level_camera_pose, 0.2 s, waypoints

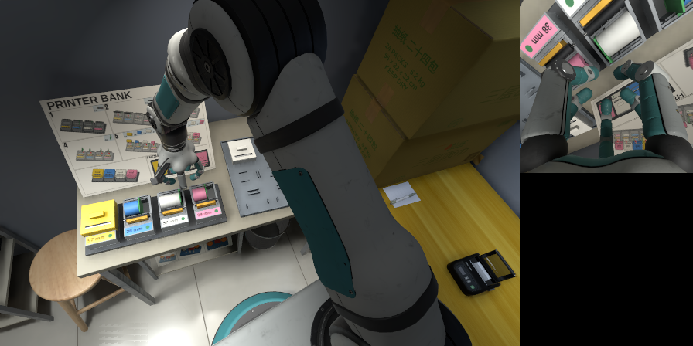R -160 703 439, -1 100 0, -29 0 96, 44, tips 0 -30 146, 28 -9 147, 17 24 146, -18 24 147, -29 -9 147. Base. Camera 815, 8 83 55, 100 -10 0
R460676360499600500471500596044t500500500i500500500m500500500r500500500l500500500 B500500500

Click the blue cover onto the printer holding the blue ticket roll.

R472676367499600500471500596044
